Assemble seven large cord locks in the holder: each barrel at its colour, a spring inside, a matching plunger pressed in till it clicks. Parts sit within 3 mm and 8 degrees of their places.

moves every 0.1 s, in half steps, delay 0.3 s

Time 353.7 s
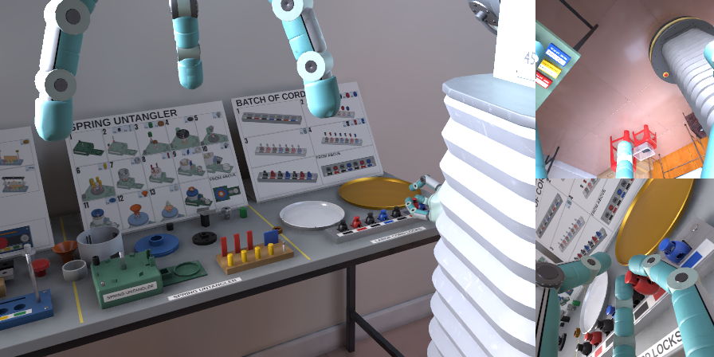C520 R583623538459515590510599488017t500477647i512506649m488506649e657572461 L489515328500600500485500599142t500582647i571459647m429459647e552466299

hold
hold
hold
Ri498500499m502500499
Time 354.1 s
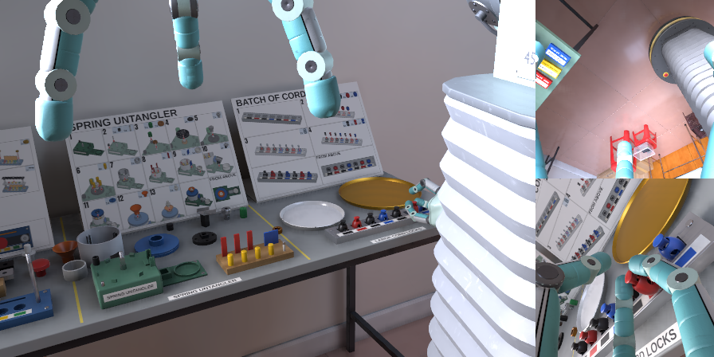C520 R583625538459515590510599488017t500477647i512506649m488506649e656572462 L489515328500600500485500599142t500582647i571459647m429459647e552466299

hold
hold
Ri501501500m499501500
hold
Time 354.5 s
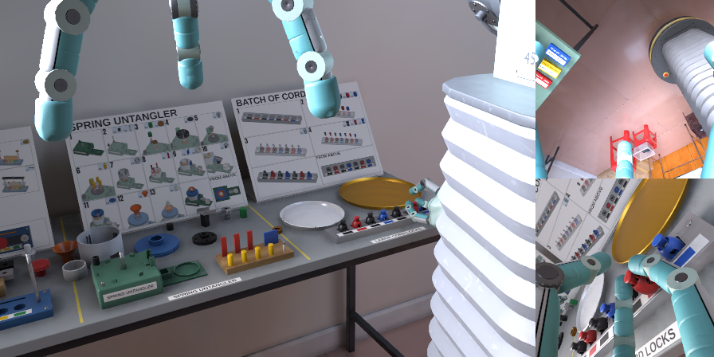C520 R583626538459515590510599488017t500477647i512506649m488506649e656572462 L489515328500600500485500599142t500582647i571459647m429459647e552466299

hold
Rm499501500
Ri501501500
hold
Ri500502500m499501500
Ri501501500
hold
Rm499501500
hold
Ri501501500
Rm499501500
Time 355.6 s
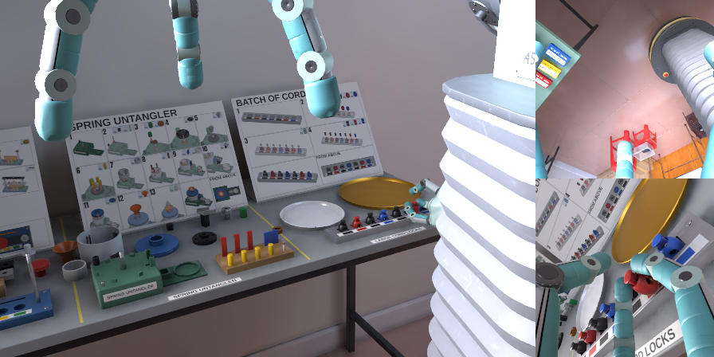C520 R583626538459515590510599488021t500477647i515507648m485507649e656572462 L489515328500600500485500599142t500582647i571459647m429459647e552466299

Ri503502500m497502500
Ri503502500
Ri503502500m497502500
Ri503503500m497502500
Rm497502500
Ri503502499m497502499
Rm498502499
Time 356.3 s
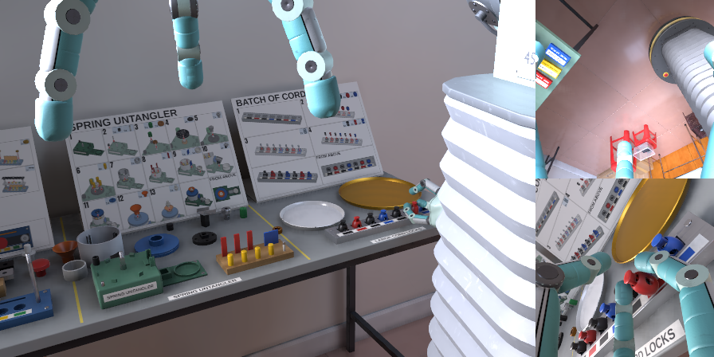C520 R583626538459515590510599488026t500477647i518509648m482509649e656572462 L489515328500600500485500599142t500582647i571459647m429459647e552466299

Ri501501499m499501499
Rt500502500i498499499m503499499
Rm503499499
hold
hold
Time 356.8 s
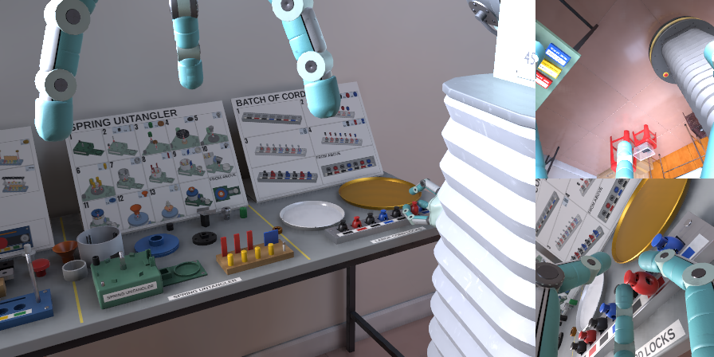C520 R583626538459515590510599488031t500477647i521512647m479512648e656572462 L489515328500600500485500599142t500582647i571459647m429459647e552466299

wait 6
R501482503
R501464503
R502444501
R501438503497500501500
R501448507493502501500
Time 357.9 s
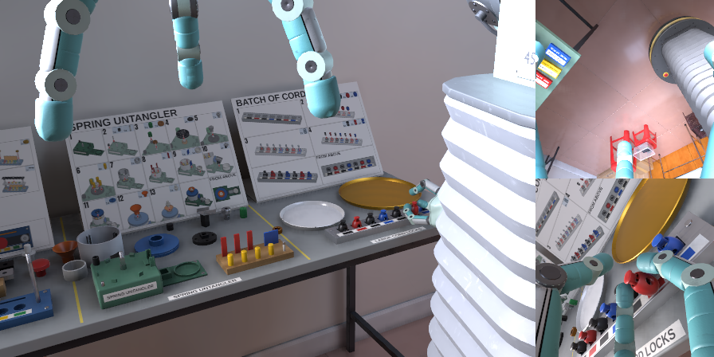C520 R583625538459515590510599488026t500479647i519511647m482511647e656572462 L489515328500600500485500599142t500582647i571459647m429459647e552466299

R496468512485502504500
R493484519475504506500
R491490527465506507500
R488492530455508509500
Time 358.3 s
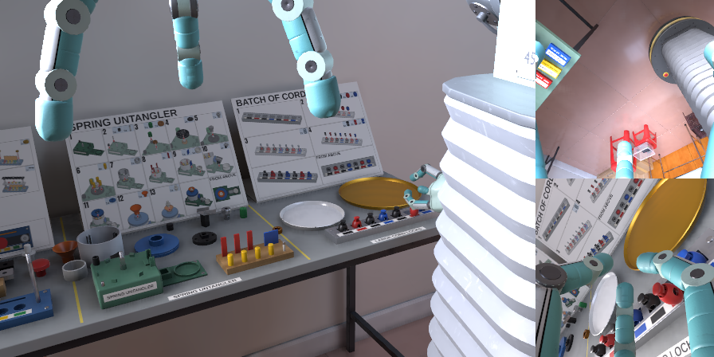C520 R583617538459516590510599487026t500479647i519511647m482511647e660568460 L489515328500600500485500599142t500582647i571459647m429459647e552466299

R488494530450510511500e517482579
R489496528444514510500e514478603
R489498526440516508500
R489498522437520507500
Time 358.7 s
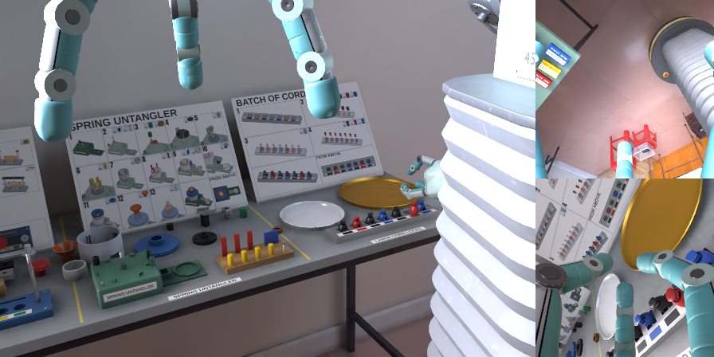C520 R581614542461532587505595468026t500479647i519511647m482511647e662566463 L489515328500600500485500599142t500582647i571459647m429459647e552466299

R490496515435524506500
R493496510436528504500
R497496505437530502500
R500498500437532500500e467502571
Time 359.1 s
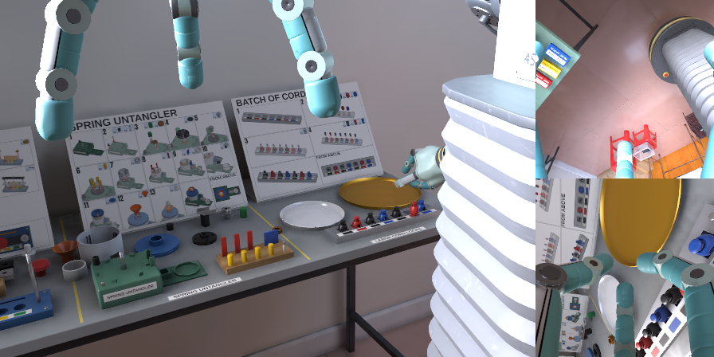C520 R580614546465554577496581441026t500479647i519511647m482511647e664562481 L489515328500600500485500599142t500582647i571459647m429459647e552466299

R503496495438534499500e459518551
R504496487442536496500e456518549
R507496481444536492500e461498566
R509496478445536489500e468476582
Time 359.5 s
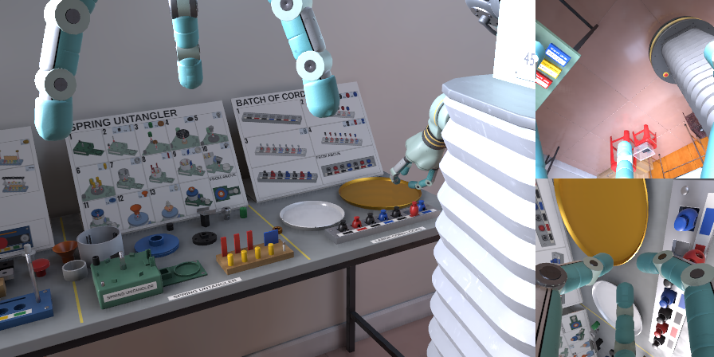C520 R579614548476581553480549415026t500479647i519511647m482511647e660561497 L488515328500600500485500599142t500582647i571459647m429459647e552466299

R513498478449536486500e472470580
R513506478455532487500e473486556
R513514478463528489500e474498534
R510522480473520491500
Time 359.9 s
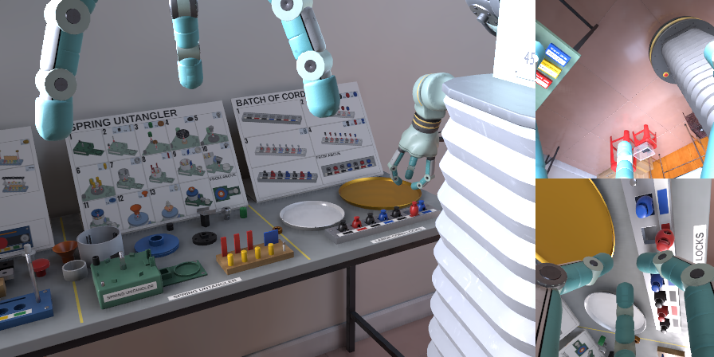C520 R579614545486595530464523410026t500479647i519511647m482511647e653561507 L489515328500600500485500599142t500582647i571459647m429459647e552466299

R507524486483512494500
R504520491491506496500
R503510495
hold
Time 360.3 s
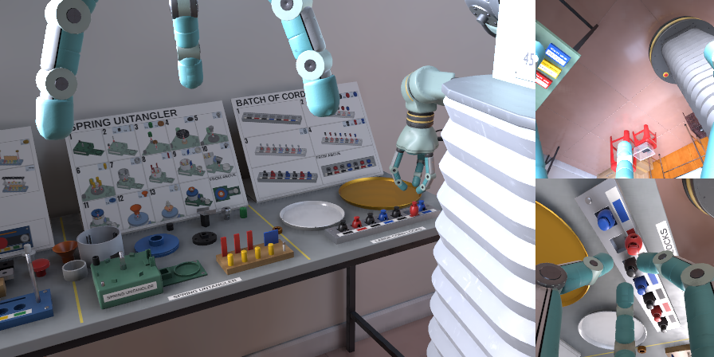C520 R582616540498600504447502415026t500479647i519511647m482511647e649560514 L489515329500600500485500599142t500582647i571459647m429459647e552466299

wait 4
R501496498
hold
hold
R503498499
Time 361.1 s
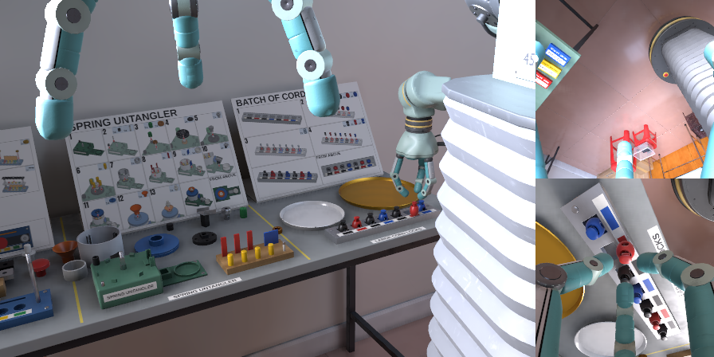C520 R582619539500600500445500417026t500479647i519511647m482511647e648560514 L489515329500600500485500599142t500582647i571459647m429459647e552466299

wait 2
R503512499
R503526499500498500500
R503534499
R503532499500496500500e489528477
R503528499
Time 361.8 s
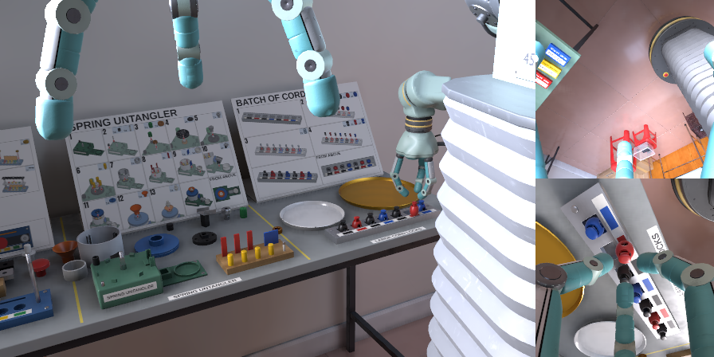C520 R582619539500600500445500417026t500479647i519511647m482511647e648560514 L489515329500600500485500599142t500582647i571459647m429459647e552466299

R503524499
R503520499
R503514499
hold
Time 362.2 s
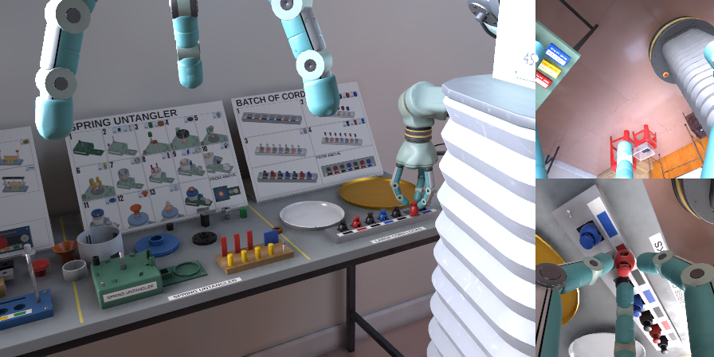C520 R582625538500600500447500416026t500479647i519511647m482511647e647565510 L489515329500600500485500599142t500582647i571459647m429459647e552466299

hold
hold
Rt500505500i496498500m504497500
Rt500506500m505497500
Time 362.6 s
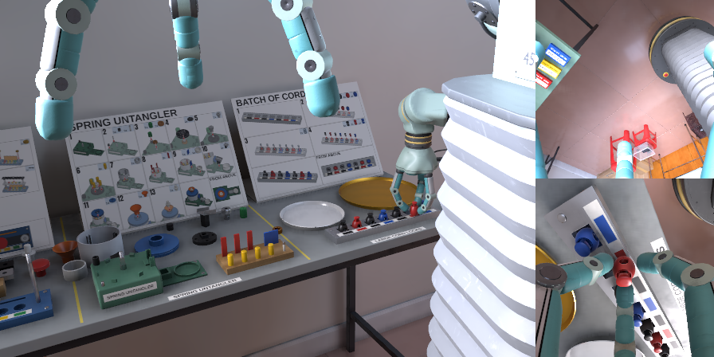C520 R583628538500600500447500415026t500479647i519511647m482511647e646567509 L489515329500600500485500599142t500582647i571459647m429459647e552466299

Rt500506500i495497500
Rt500506500i495497500m505497500
Rt500502499i498499499m503498499
Rt500504497i495497497m505497497
hold
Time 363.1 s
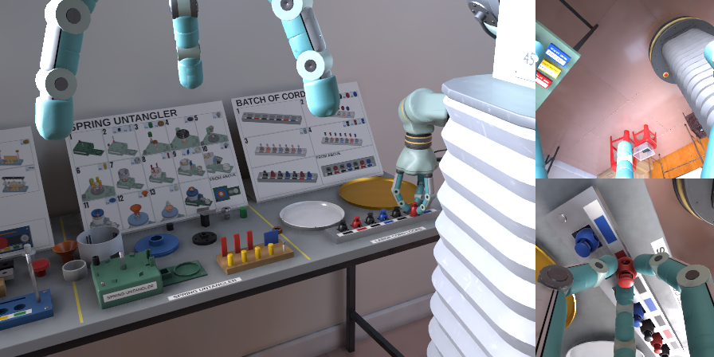C520 R583628538500600500447500415018t500484647i515509647m485509647e646567509 L489515329500600500485500599142t500582647i571459647m429459647e552466299

Rt500504498
R502496501i496498498
R502486501
R502474501500502500500
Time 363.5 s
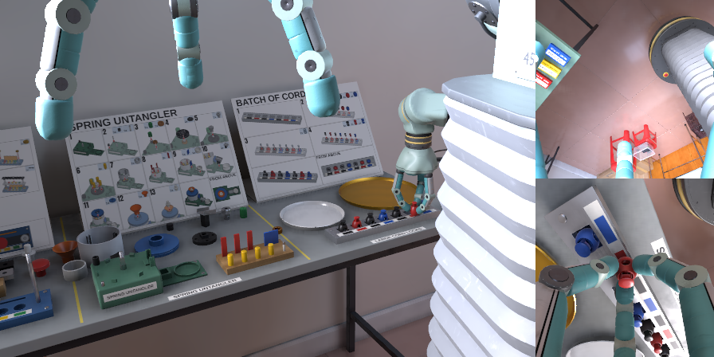C520 R583628538500600500447500415016t500485647i515508647m486508647e646567509 L489515329500600500485500599142t500582647i571459647m429459647e552466299

R501464503500512500500
R498464504500526500500e504482520
R498474508500552500500e497490514
R496486509500574500500e491500509
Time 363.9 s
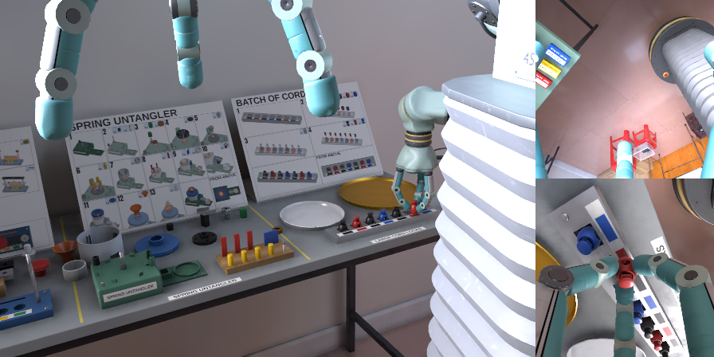C520 R583627539500600500447500415016t500485647i515508647m486508647e647565510 L489515329500600500485500599142t500582647i571459647m429459647e552466299

R496494513499588502500e489504508
R496498513499594502500e488506507
R496502513500596500500e488508505
R496504513500592500500e485508504
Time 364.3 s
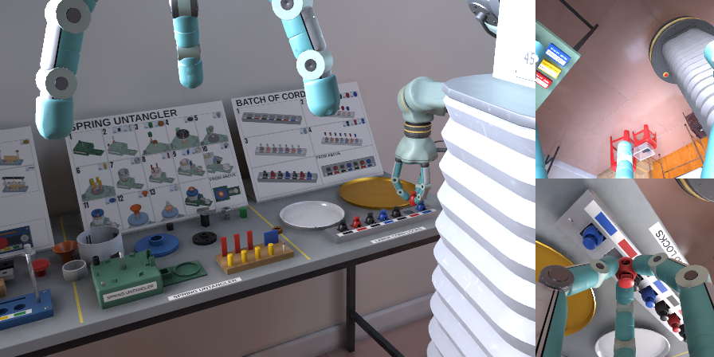C520 R582622540500600500426500433016t500485647i515509647m486508647e647563512 L489515329500600500485500599142t500582647i571459647m429459647e552466299

R496508512500576500500e487510500
R498508508500556500500e488510496
R500506504500532500500e492508498
R502502501
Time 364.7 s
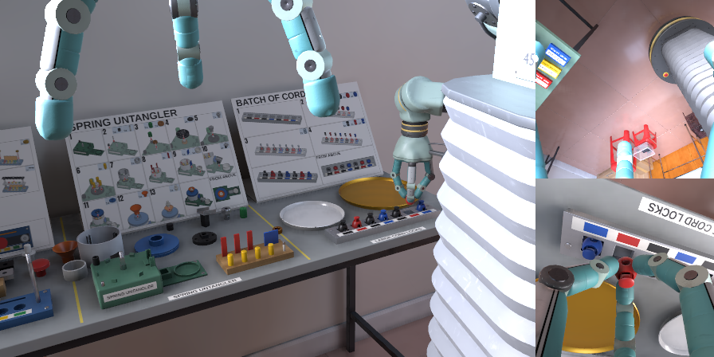C520 R581623542500600500401500484016t500485647i515509647m486508647e645564513 L489515329500600500485500599142t500582647i571459647m429459647e552466299

hold
hold
hold
R503508499500498500500
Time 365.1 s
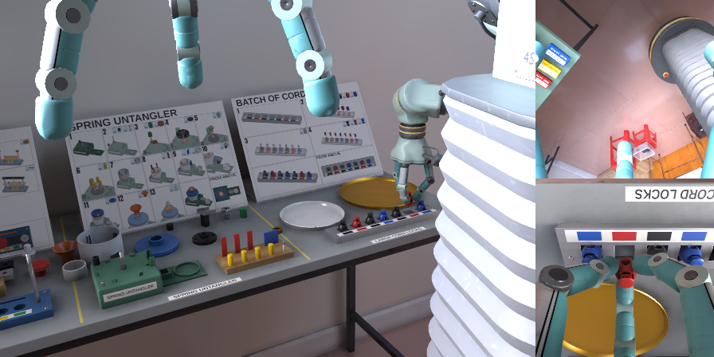C520 R580624543500600500400500509016t500485647i515509647m486508647e644566513 L488515329500600500485500599142t500582647i571459647m429459647e552466299

R504520497500496500500
R504526497
R503524499500496500500
R503520499
R504518500
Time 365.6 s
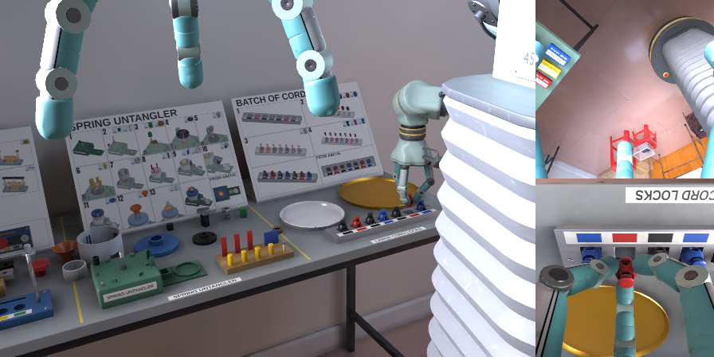C520 R581626543500600500400500508016t500485647i515509647m486508647e643566512 L489515329500600500485500599142t500582647i571459647m429459647e552466299

R503514499
R502510501
hold
hold
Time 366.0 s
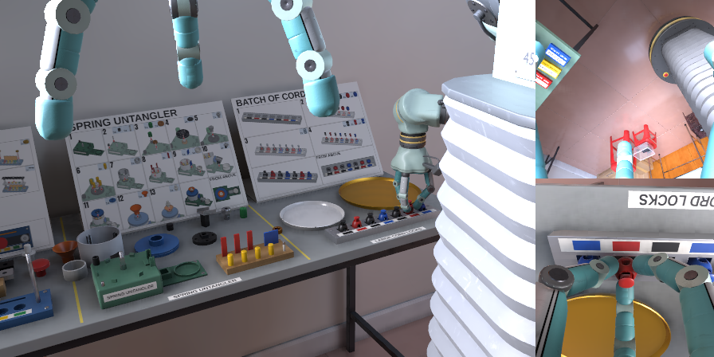C520 R581629543500600500400500507016t500485647i515509647m486508647e643569510 L489515329500600500485500599142t500582647i571459647m429459647e552466299

hold
Rt500502499i497498498m503498498
Rt500501500i499499500m501499500
Rt500499500i501500500m499500500
Rt500498500i502501500m498501500
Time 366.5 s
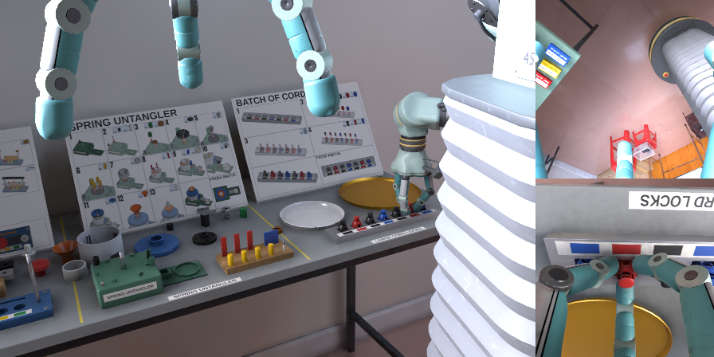C520 R581631543500600500400500507016t500485647i515509647m486508647e642569509 L489515329500600500485500599142t500582647i571459647m429459647e552466299

Rt500496500i503502500m497502500
Ri503502500m497502500
hold
Rt500498500
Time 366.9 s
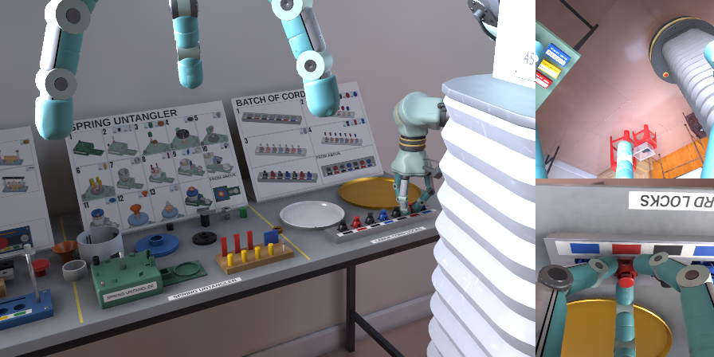C520 R581631543500600500400500507018t500484647i516509647m485509647e642569509 L489515329500600500485500599142t500582647i571459647m429459647e552466299

R501496498
R501486498e500500500
R501472498
R500450500i499500500
R498430499
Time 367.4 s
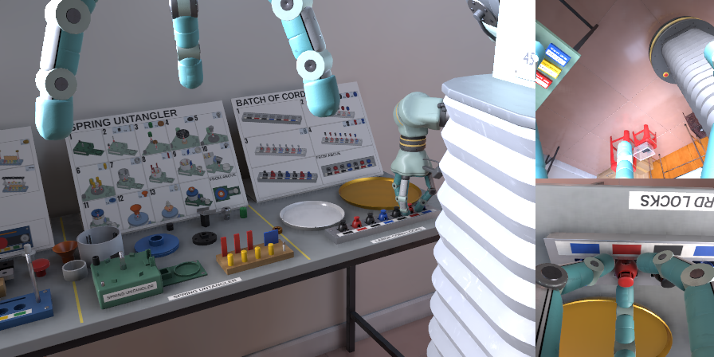C520 R581631543500600500400500507025t500480647i519511647m482510647e642569509 L489515329500600500485500599142t500582647i571459647m429459647e552466299

R483412494
R467404486e495438573
R452404481
R446412478
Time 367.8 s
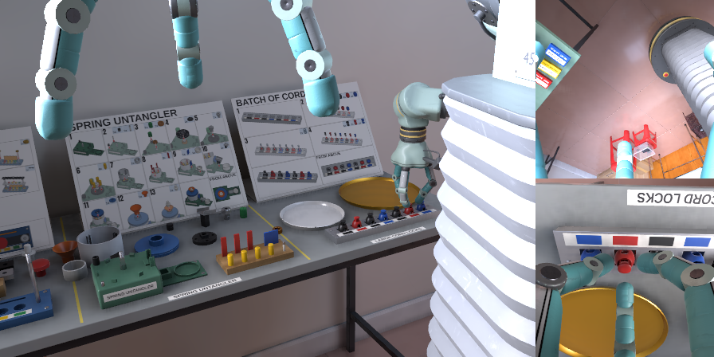C520 R581624543500600500400500507026t500480647i518511647m482511647e644566513 L489515329500600500485500599142t500582647i571459647m429459647e552466299

R450430480
R460450482e465468549
R477472489e476494522
Re488504507
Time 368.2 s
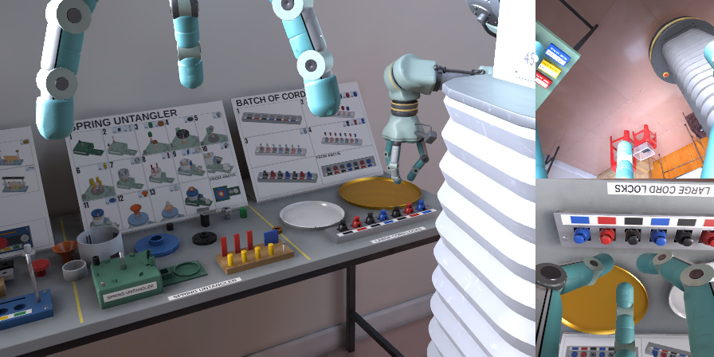C520 R573608540500600501400500507025t500480647i518511647m482511647e642554526 L489515329500600500485500599142t500582647i571459647m429459647e552466299

hold
hold
hold
hold
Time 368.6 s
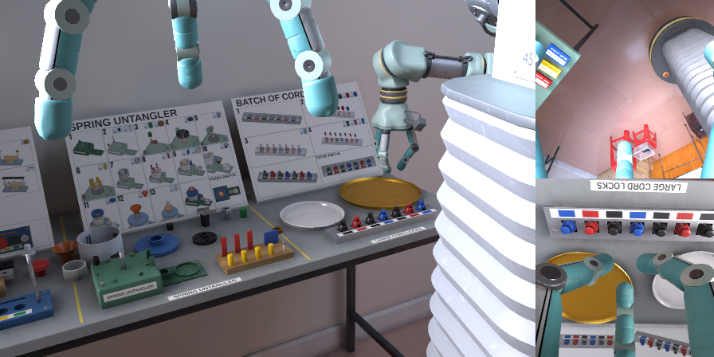C520 R567602538500600500400500507025t500480647i518511647m482511647e637550532 L488515329500600500485500599142t500582647i571459647m429459647e552466299

hold
hold
hold
hold
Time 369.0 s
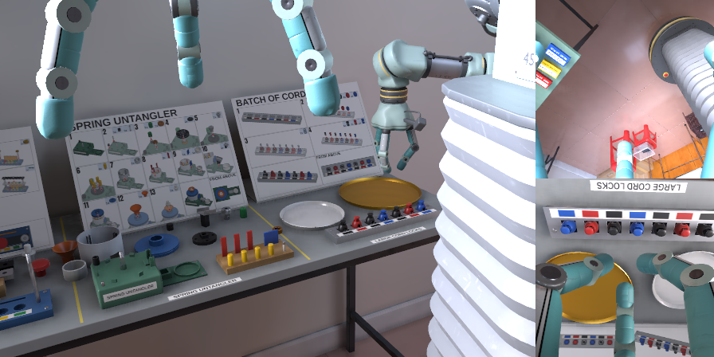C520 R568602538500600500400500507025t500480647i518511647m482511647e637550532 L489515329500600500485500599142t500582647i571459647m429459647e552466299

hold
hold
hold
hold
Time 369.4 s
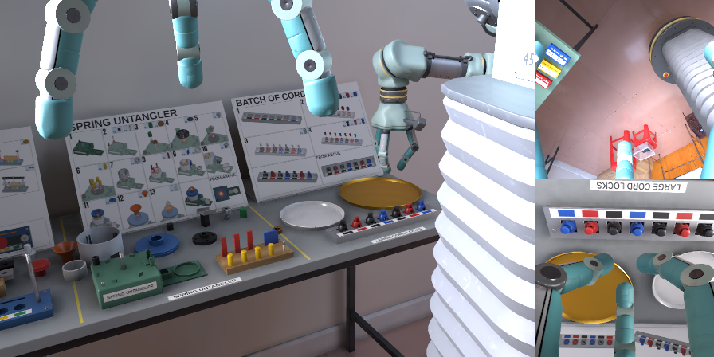C520 R567602538500600500400500507025t500480647i518511647m482511647e637550532 L489515329500600500485500599142t500582647i571459647m429459647e552466299

done
